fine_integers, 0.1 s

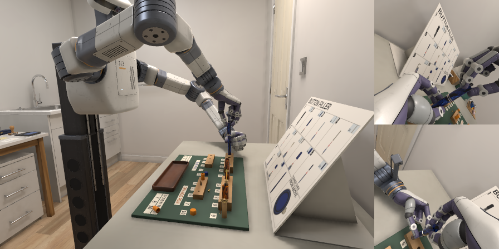R 540 30 964, 2 -1 -100, 87 50 1, 8, tips 14 35 124, 24 59 126, 6 57 125, -10 42 56, -22 41 51. L 545 35 887, -39 -92 0, -92 39 0, 9, tips 15 -35 125, 23 -59 125, 7 -59 125, -10 -43 56, -22 -41 51. Base. Camera 570 -825 1121, -22 96 -18, 97 22 -3
54035,2963,96408,15664,27006,78,833,1388,3468,12427,2401,5855,12551,565,5746,12488,-1048,4206,5642,-2179,4144,5139,54548,3533,88688,9054,-13736,9054,859,1519,-3537,12461,2280,-5859,12548,714,-5935,12485,-1020,-4285,5555,-2190,-4149,5080,0,0,0

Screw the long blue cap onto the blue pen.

54150,3084,96467,21217,22913,181,0,1648,4584,12087,2246,5124,12314,567,5413,12328,-1022,4188,5636,-2132,4145,5126,54547,3598,88690,9063,-13731,9056,0,1831,-5849,11575,2085,-4508,12034,588,-4987,12039,-1055,-4234,5603,-2121,-4065,5163,0,-17,2
